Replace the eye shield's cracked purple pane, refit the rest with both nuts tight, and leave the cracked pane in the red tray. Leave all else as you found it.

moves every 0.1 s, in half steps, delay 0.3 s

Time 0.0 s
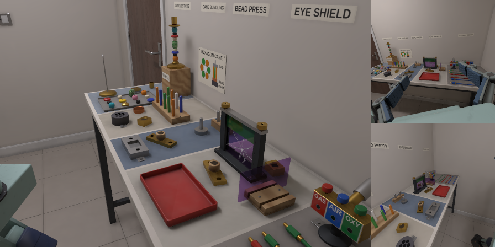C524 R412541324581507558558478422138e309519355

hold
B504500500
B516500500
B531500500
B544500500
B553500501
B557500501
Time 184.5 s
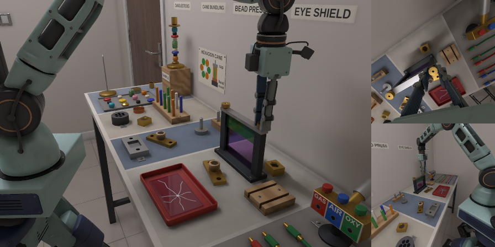C524 R547569410500600500514500401025e460484413

R499498502500404500500
R502502501500384500500
R500500500500382500500
R500500500500382500500
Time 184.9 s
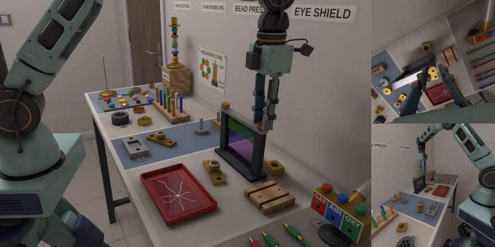C524 R547568410500600500533500406035e460484412

R500500500500380500500
R500502500500380500500
R500500500500382500500
R500500500500380500500
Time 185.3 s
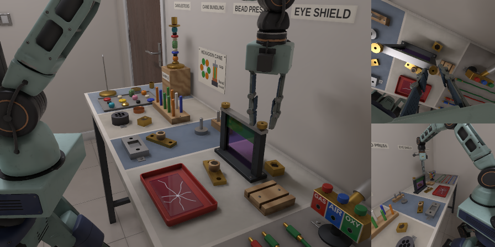C524 R547568410501600500594500465035e460483407

R500500500500380500500
R500500500500380500500
R498500499499380502500
R500500500500382500500
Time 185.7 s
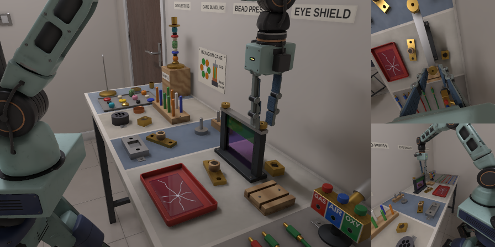C524 R547568410501600500586499551035e460483403

R500502500500382500500
R500502500500380500500
R500500500500380500500
R500500500500380500500
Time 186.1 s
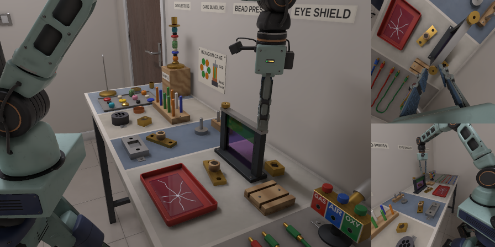C524 R547568410500600500514500599035e461483398

R500500500500380500500
R500500500500382500500
R500500500500380500500e505506471
R500500500500380500500
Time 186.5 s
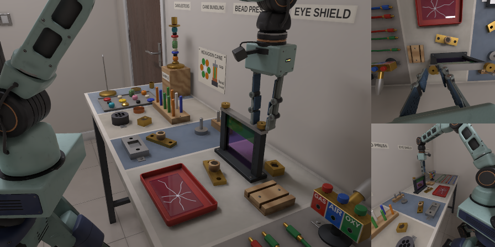C524 R547568410500600500431500572035e462484393

R500502500500390500487
R500500500500436500500
R500500500500490500500
R500500500500552500500
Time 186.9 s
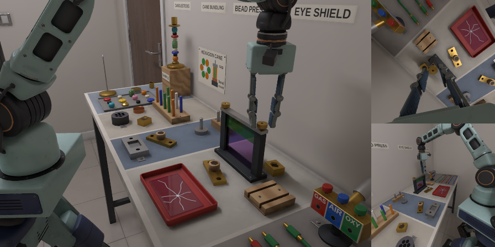C524 R547568410500600500400500491035e463485388

R500500500500598500500
R500500500500616500496
R500500500500620500500
R500500500500620500500
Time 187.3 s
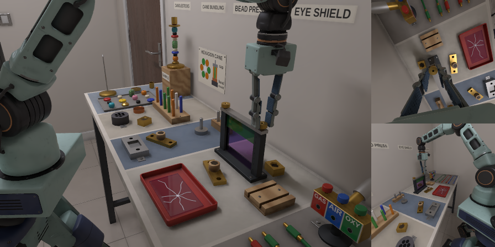C524 R547569410500600500402500479026e463486387

R500500500500620500500
R500500500500620500500
R500500500500618500500
R500500500500618500500
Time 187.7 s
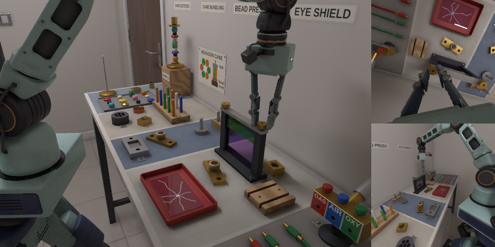C524 R547569410500600500422500562025e462484392

R500500500500620500500
R500500500500620500500
R500500500500618500500
R500500500500620500500
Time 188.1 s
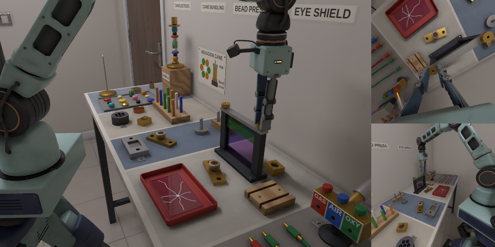C524 R547569410501600500499500600025e461483398

R500500500500620500500e500502516
R500500500500620500500
R500500500500620500500
R500500500500620500500
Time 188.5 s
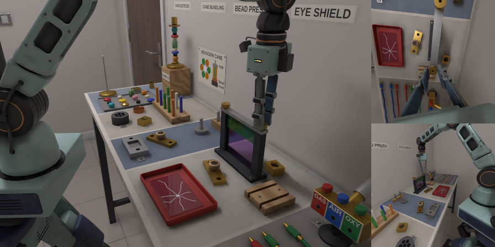C524 R547569410500600500578500563025e460483403

R500500500500620500500
R500500500500618500500
R500500500500620500500
R500500500500620500500
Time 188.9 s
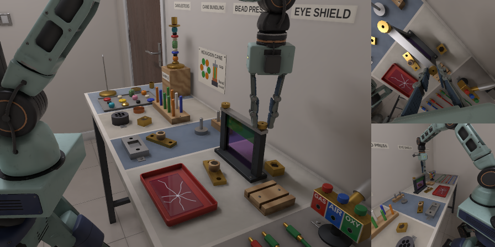C524 R547569410500600500598500478025e460483407

R500500500500610500510
R500500500500564500500
R500500500500508500500
R500500500500448500500
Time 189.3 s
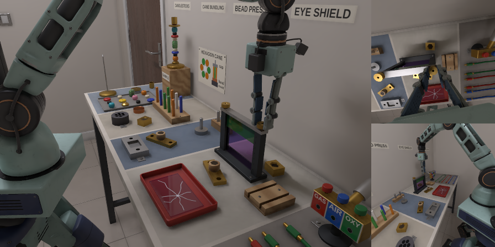C524 R547569410500600500544500410025e460484412

R500500500500404500500
R500500500500384500500
R500500500500382500500
R500500500500380500500
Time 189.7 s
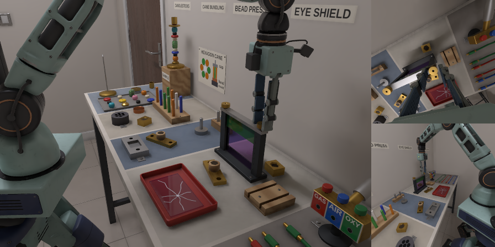C524 R547569410500600500533500405036e460484412

R500500500500380500500
R500500500500382500500
R500500500500382500500
R500500500500380500500
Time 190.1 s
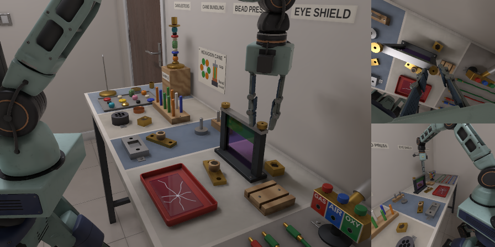C524 R547569410500600500594500466036e460483408

R500500500500380500500
R500500500500380500500
R500500500500382500500
R500500500500380500500
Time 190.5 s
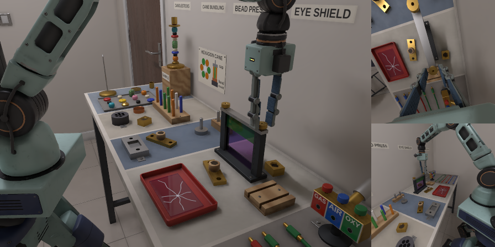C524 R547569410500600500586500551036e461483403

R500500500500382500500e505504471
R500500500500380500500
R501500498500382500500
R500502500500382500500
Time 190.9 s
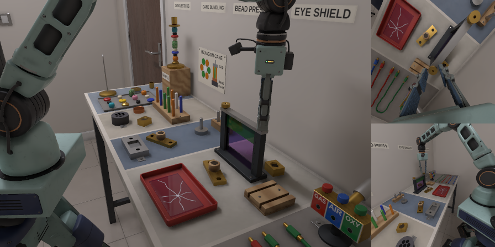C524 R547569410500600500513500599036e461483399

R500502500500380500500
R500500500500380500500
R500498500500382500500
R500500500500380500500
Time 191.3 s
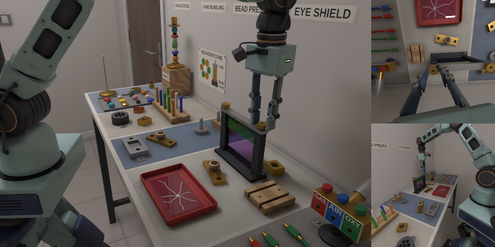C524 R547569410500600500431500573036e462484393

R500500500500388500500
R500500500500430500500
hold
R500500500500496500500
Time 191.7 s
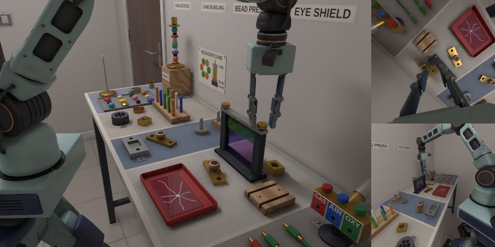C524 R547569410500600500400500491036e463485388

hold
hold
R500500500500506500486
R500500500500518500500
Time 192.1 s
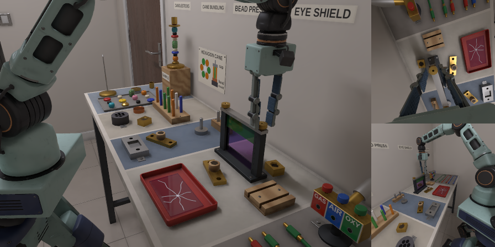C524 R547569410500600500408500461036e463486386

R499500502500556500500
R499500502500596500500
R500500500500616500500
R500500500500618500500
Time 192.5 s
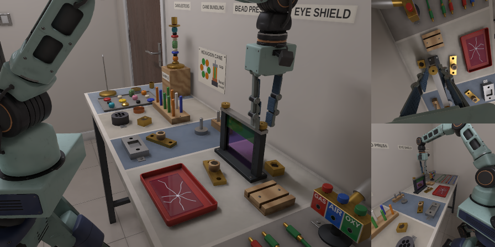C524 R547569410500600500406500466028e463486387

R500500500500620500500
R500502500500620500500
R500502500500620500500
R500502500500620500500
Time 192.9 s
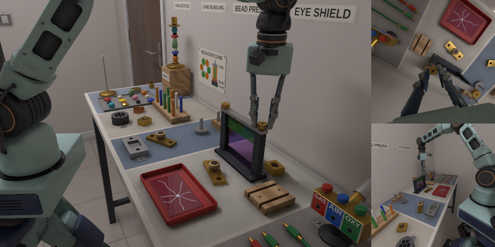C524 R547569410500600500410500543025e462484391

R500502500500618500500
R500502500500618500500e500500516
R500502500502620501500
R500502500502620501500
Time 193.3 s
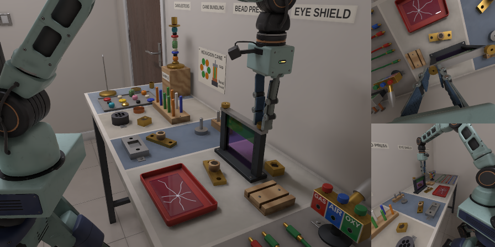C524 R547569410501600500478500598025e461483397

R500502500500620500500
R500502500500620500500
R500502500500620500500
R500502500500620500500
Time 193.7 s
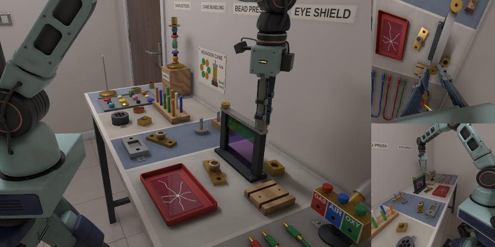C524 R547569410500600500562500579025e461483400

R500502500499620502500
R500502500499618502500
R500502500500620500500
R500502500500620500500
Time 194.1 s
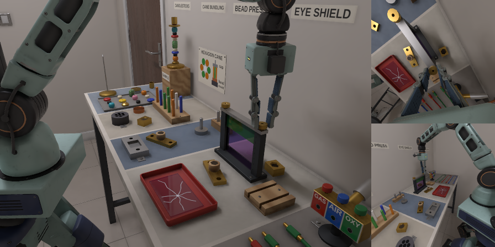C524 R547569410501600500600499500025e460483405

R500502500500618500500
R500502500500612500510
R500502500500566500500
R502502501500508500500
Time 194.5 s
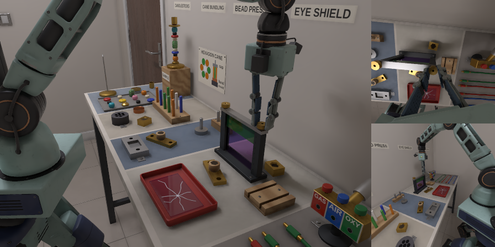C524 R547569410500600500563500422025e460484410

R500498500500448500500
R500498500498404499500
R501498498498386499500
R500500500500382500500
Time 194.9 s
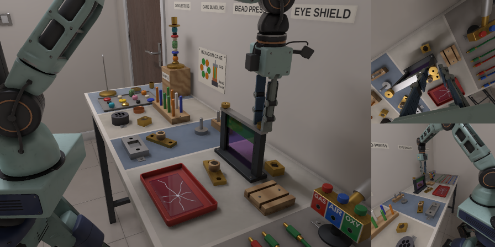C524 R547569410500600501520500402036e460484413

R500500500500380500500
R500500500500380500500
R500500500499382502500
R500500500500380500500
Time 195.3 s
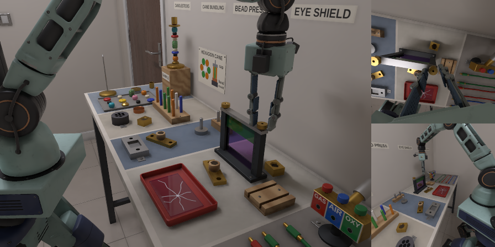C524 R547569410500600500583500445036e460484409

R500500500500380500500
R500500500500380500500
R500500500500380500500e505500471
R500500500500382500500
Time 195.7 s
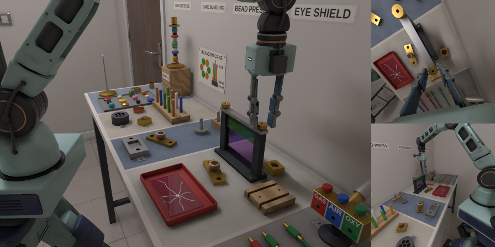C524 R547569410500600500595500531036e460483404

R498500499500380500500
R500502500500382500500
R500502500500382500500
R500500500500382500500
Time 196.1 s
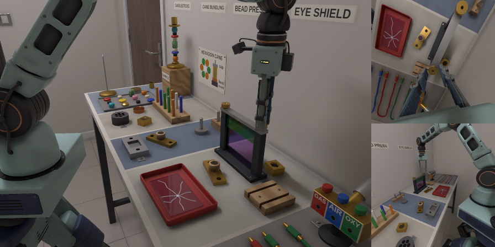C524 R547569410500600500535500594036e461483399

R500500500500380500500
R500500500500380500500
R500500500500380500500
R500500500500382500500
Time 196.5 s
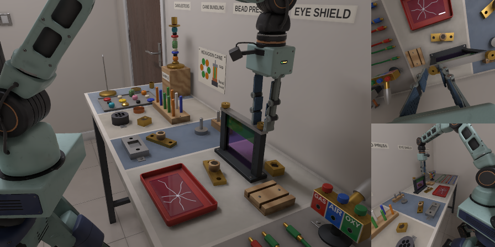C524 R547569410500600500449500586036e462484394

R500500500500380500500
R500500500500390500486
R500500500500434500500
R500500500500492500500
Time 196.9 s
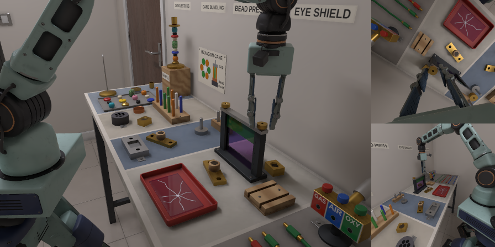C524 R547569410500600500401500513036e463485389

R500500500500552500500
R500500500500596500500
R500500500500616500500
R500500500500620500500
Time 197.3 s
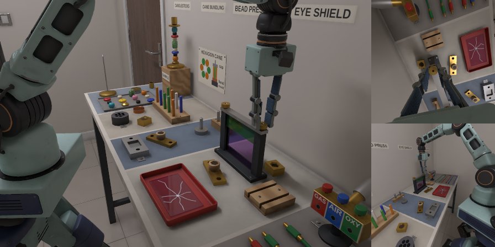C524 R547569410500600500406500466026e463486387

R500500500500620500500e496496517
R500500500499618502500
R500500500499618502500
R500500500500620500500
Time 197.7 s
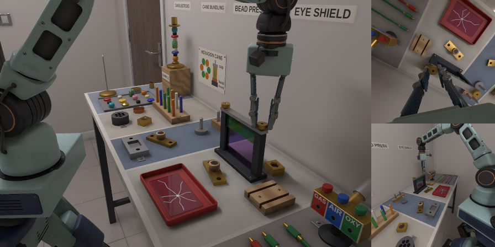C524 R547569410500600501410500544026e462484391

R500500500500620500500
R500500500500618500500
R500500500500618500500
R500500500500620500500
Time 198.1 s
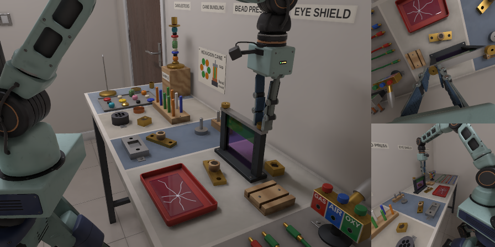C524 R547569410500600500478500597025e462484396

R500500500500620500500
R500500500500620500500
R500500500500618500500
R500500500500618500500
